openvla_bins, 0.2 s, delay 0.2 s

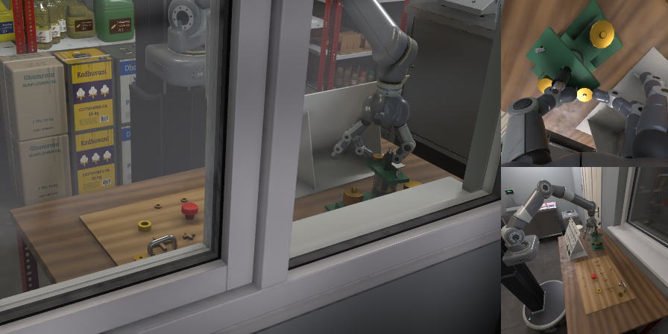R 318 -20 1700, -6 90 43, -91 -22 34, 24, tips 0 -25 158, 30 102 172, 0 22 160, -30 103 172. Base. Camera 1641, 6 -90 -43

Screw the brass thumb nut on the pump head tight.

128 128 128 134 52 92 49 128 128 128 128 128 128 128 128 128 128 128 128 128 128 128
